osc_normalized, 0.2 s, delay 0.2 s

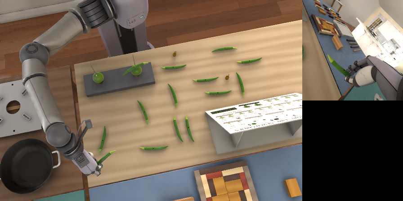R 575 -416 199, 5 7 -100, 100 5 6, 6, tips 12 28 105, 21 46 106, 5 49 105, -9 36 47. Base. Camera 738 -259 1109, -28 13 -95, 51 86 -3

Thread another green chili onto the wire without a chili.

[0.000, 0.000, 0.000, 0.000, 0.000, 0.000, 1.00, 0.008, 0.006, -0.006, 0.000, 0.000, 0.000, 0.000, 0.000, 0.000, 0.000, 0.000, 0.000, 0.000, 0.000, 0.000]
